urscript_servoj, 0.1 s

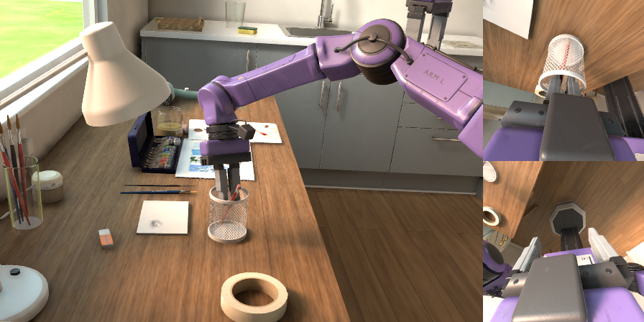R joints 141 18 82 93 98 120 -146, 359 4 398, 0 0 -100, 0 -100 0, 94. L joints 112 -12 -32 60 51 -95 -13, 561 336 84, -36 16 -92, -40 -91 0, 15. Torso joints 659. Camera -74 1011 548, 62 -69 -38, -72 -69 6
servoj([2.4647, 0.3139, 1.4376, 1.6169, 1.7147, 2.0881, -2.5540]) # right
rq_move(0) # right
servoj([1.9595, -0.2119, -0.5566, 1.0513, 0.8820, -1.6524, -0.2190]) # left
rq_move(214) # left
set_torso([0.659])

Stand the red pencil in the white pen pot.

servoj([2.4649, 0.3145, 1.4378, 1.6178, 1.7148, 2.0878, -2.5535]) # right
servoj([1.9847, -0.2078, -0.5516, 1.0369, 0.8862, -1.6967, -0.1957]) # left
